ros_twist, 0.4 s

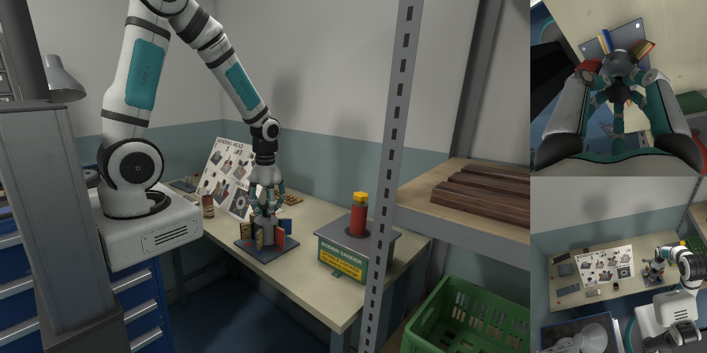R 429 -24 137, -1 2 -100, 27 -96 -2, 33, tips 0 -24 146, 23 -8 146, 15 21 146, -14 20 146, -23 -8 146. Base. Camera -109 -643 526, 62 71 -33, 75 -66 -2

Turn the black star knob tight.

twist: {linear: {x: 0.001, y: 0.000, z: 0.000}, angular: {x: 0.01, y: -0.01, z: -1.96}}
gripper: {position: 0.019}
thumb: {thumb_x: 0.000, thumb_y: 0.000, thumb_z: 0.000}
index: {index_x: 0.000, index_y: 0.003, index_z: 0.000}
middle: {middle_x: 0.000, middle_y: 0.000, middle_z: 0.000}
ring: {ring_x: 0.000, ring_y: 0.000, ring_z: 0.000}
little: {little_x: 0.000, little_y: 0.000, little_z: 0.000}
cmd_vel: {linear: {x: 0.000, y: 0.000}, angular: {z: 0.000}}
